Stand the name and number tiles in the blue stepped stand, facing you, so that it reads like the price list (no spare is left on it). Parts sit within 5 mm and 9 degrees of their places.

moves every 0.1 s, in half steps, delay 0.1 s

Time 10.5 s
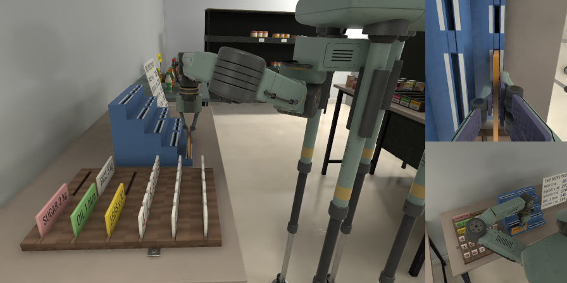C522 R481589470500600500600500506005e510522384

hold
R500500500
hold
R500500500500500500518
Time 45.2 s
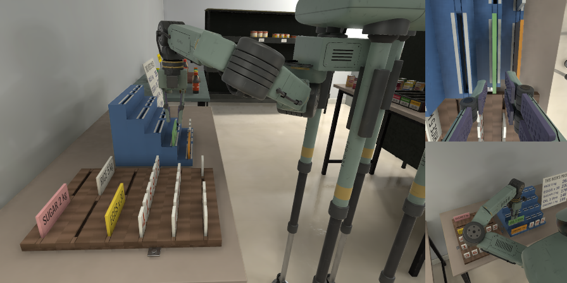C522 R470566453500600500600500505024e520519379

R514516383
R514516381e594504463
R514516383e595494471
R514516383
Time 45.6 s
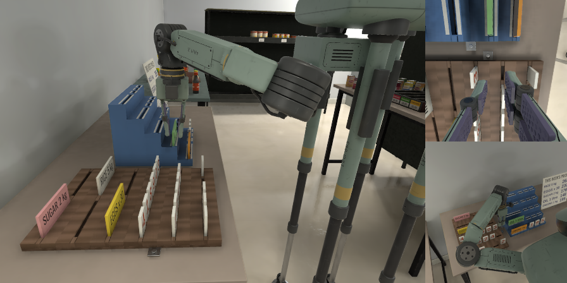C522 R473569429500600501600500505024e538524368

R512516385
R512518383e571510486
R514516385e568486496
R514514385
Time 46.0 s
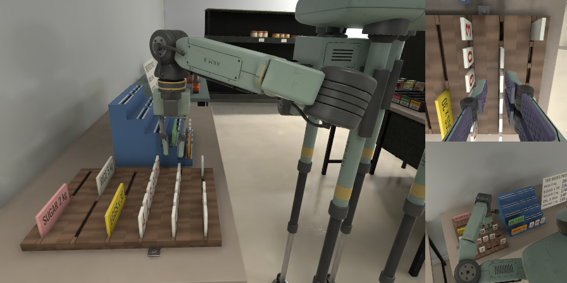C522 R475572405500600501600500505024e555527364

R512516383
R512520385
R512526389
R511536403
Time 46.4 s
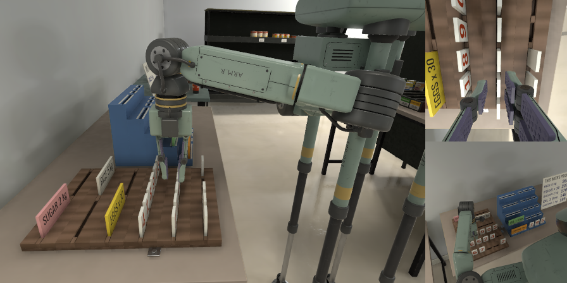C522 R478576380500600501600500505024e566529363

R506552434
R502560466
R501556488
R500540498
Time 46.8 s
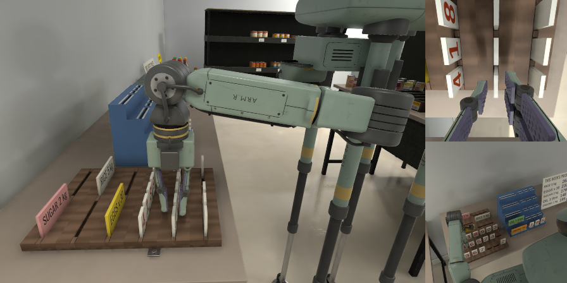C522 R480586365500600501600500505024e570535362

R498522502
R498508502
hold
R500500500
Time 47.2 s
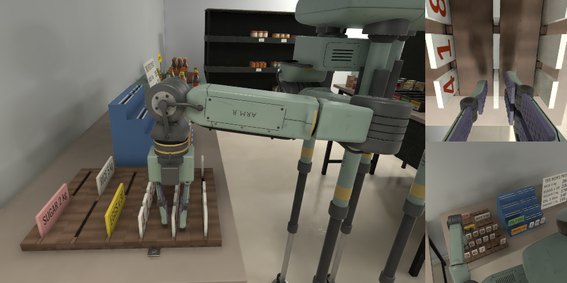C522 R480591365500600500600500505024e570537361

R500500500500500500476
hold
hold
hold
